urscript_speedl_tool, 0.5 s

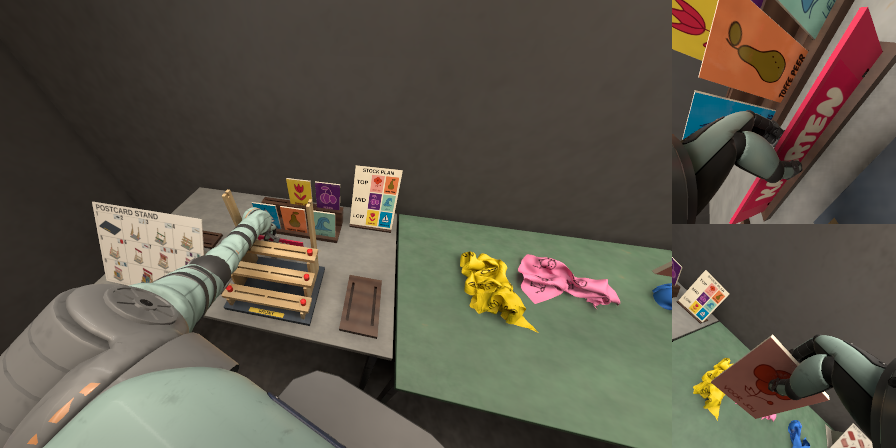R 504 167 165, 4 99 16, 23 -17 96, 3, tips 13 31 105, 21 46 106, 6 47 106. L -281 698 607, -29 95 -10, -21 -16 -96, 20, tips 13 -23 104, 20 -56 105, 5 -55 105. Base. Head 28 44. Camera 747, 0 70 71, 100 0 0

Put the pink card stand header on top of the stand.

speedl(in_tool([0.000, 0.000, 0.000, 0.00, 0.00, 0.00]), a=5) # right
rq_move(255) # right
set_thumb([0.000, 0.000, 0.000]) # right
set_index([0.000, 0.000, 0.000]) # right
set_middle([0.000, 0.000, 0.000]) # right
speedl(in_tool([0.000, 0.000, 0.000, 0.00, 0.00, 0.00]), a=5) # left
rq_move(224) # left
set_thumb([0.000, -0.010, 0.000]) # left
set_index([0.000, 0.010, 0.000]) # left
set_middle([0.000, 0.012, 0.000]) # left
set_base([0.000, 0.000, 0.000])
set_head([0.00, 0.00])
